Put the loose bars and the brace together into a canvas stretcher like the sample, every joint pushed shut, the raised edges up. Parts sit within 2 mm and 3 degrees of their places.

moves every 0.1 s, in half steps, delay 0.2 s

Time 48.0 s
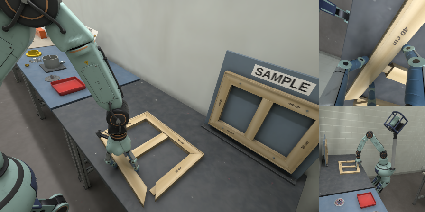C535 R473646364498600498580503560101t500482648i569539647m431539647e435505357

R510502506500494500500
R514502501502492499500
R519500496502492499500
R517502497500494500500
R512502500500496500500
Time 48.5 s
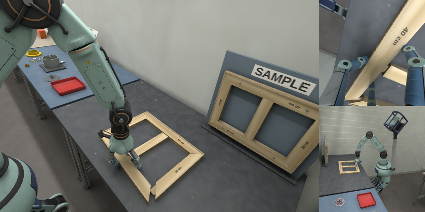C535 R475646365499600498577502564101t500482648i569539647m431539647e436506358

R508500502500496500500
R508502505500496500500
R505502509500494500500
R502500511
R501502509500498500500
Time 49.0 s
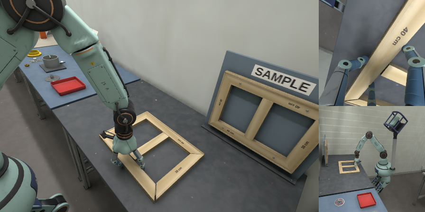C535 R478646365499600498574502567101t500482648i569539647m431539647e437507358

R503502505
hold
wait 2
Rt500496499i508505496m492505496
hold
Rt500496499
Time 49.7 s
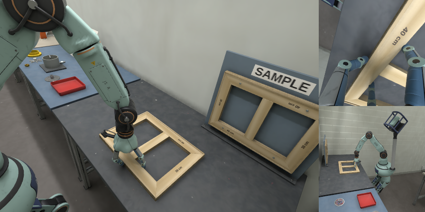C535 R478646367499600498573503569101t500482648i569539647m431539647e437507358

Rt500495499i506503497m494504497
Rt500495499i503502498m497502498
Rt500494500m498502499
Rt500494500i501501500
Rt500497499
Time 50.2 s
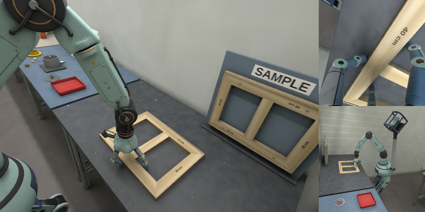C535 R479646367499600498573502569119t500476646i578544643m422544643e437508358

hold
Rt500501498
Rt500502499
hold
R501500502t500500501
R506500506502500496500
R508502509504500495500
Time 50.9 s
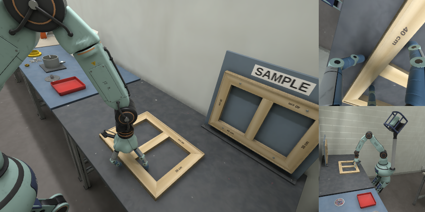C535 R479646367499600498573502568124t500472644i580545642m421545642e437508358

R511502510t500499500
R511500510502500499500
R507500508t500501499
Rt500505497
Rt500505497
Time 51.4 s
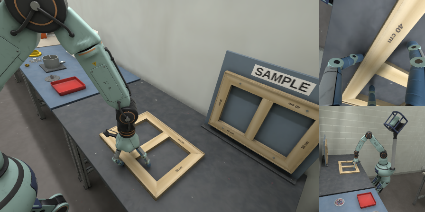C535 R481646369501600500573499568126t500469645i580545642m421545642e438508359

Rt500506497
Rt500506496
Rt500507496
hold
R503498501t500503499
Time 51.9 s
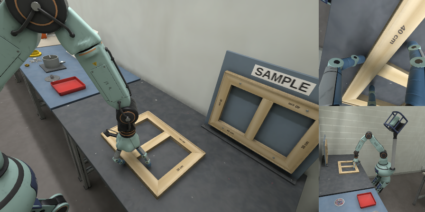C535 R481646369501600500573499568122t500475642i580545642m421545642e438508359

Rt500499502
Rt500495505
Rt500492506
Rt500492504
R496498498t500497501
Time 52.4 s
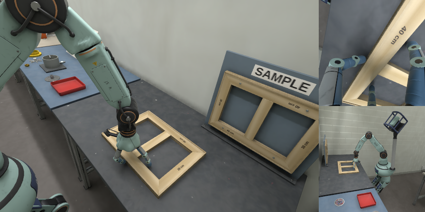C535 R481646369501600500573499568123t500474644i580545642m421545642e438508359

R493494492
R492484491t500502499
R494472494
R497450499
R500418500t500501499
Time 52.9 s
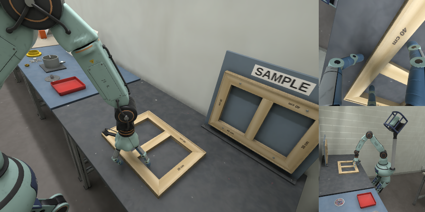C535 R480643368501600500573499568126t500470646i580545642m421545642e436506358

R500398500
R500394500
R501410502
R500440500
R500466500
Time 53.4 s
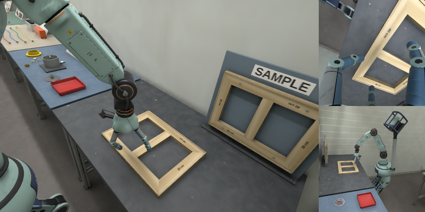C535 R480619368502600500573498568125t500471645i580545642m421546642e422495353

hold
hold
hold
hold
R500500500
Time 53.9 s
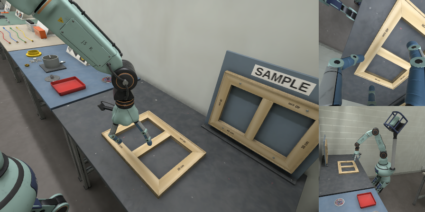C535 R480613368501600500573499568125t500471645i580545642m421546642e416492351

hold
hold
hold
hold
hold
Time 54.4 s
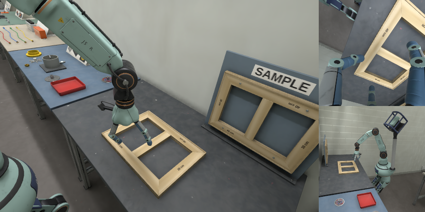C535 R480613368501600500573499568125t500471645i580545642m421546642e417492351

hold
hold
hold
hold
hold
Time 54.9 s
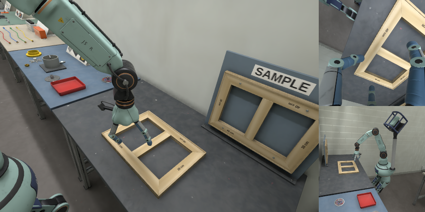C535 R480613368501600500573499568125t500471645i580545642m421546642e417492351

done
